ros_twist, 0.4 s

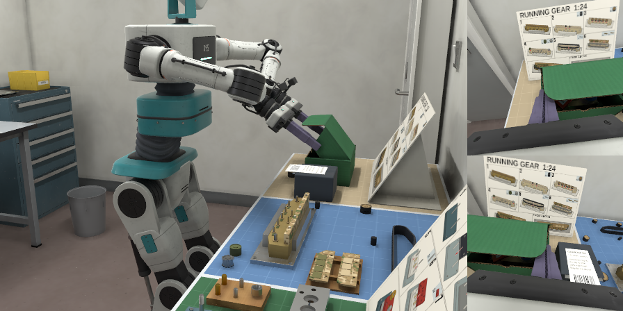R 503 18 122, 82 -3 -57, -4 -100 -2, 2. L 505 209 121, 83 0 -56, 1 -100 2, 2. Base. Camera 675 -1444 483, -28 92 -26, 96 29 0

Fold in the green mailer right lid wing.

right_twist: {linear: {x: -0.012, y: 0.002, z: -0.028}, angular: {x: 0.01, y: -0.29, z: 0.00}}
right_gripper: {position: 0.000}
left_twist: {linear: {x: -0.011, y: -0.001, z: -0.027}, angular: {x: -0.01, y: -0.28, z: -0.01}}
left_gripper: {position: 0.018}
cmd_vel: {linear: {x: 0.000, y: 0.000}, angular: {z: 0.000}}
